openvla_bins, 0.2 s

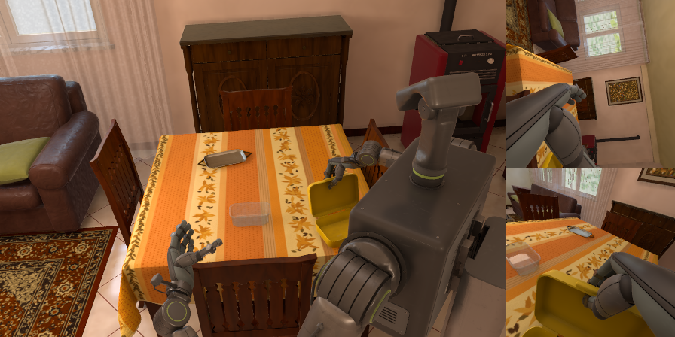R 316 66 1795, -29 85 44, -40 -53 75, 0, tips 18 46 146, 24 63 149, 4 62 147, -14 60 144, -33 61 129. L -139 172 1184, 61 -72 33, 60 16 -78, 114, tips 16 32 135, 25 -144 135, 5 -144 136, -15 -145 132, -33 -139 110. Camera 1214, -5 -83 -55

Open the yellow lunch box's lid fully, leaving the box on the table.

128 129 129 128 128 128 0 128 128 128 128 128 128 128 128 128 128 128 128 128 128 128 128 128 128 128 128 128 255 128 128 128 128 128 128 128 128 128 128 128 128 128 128 128
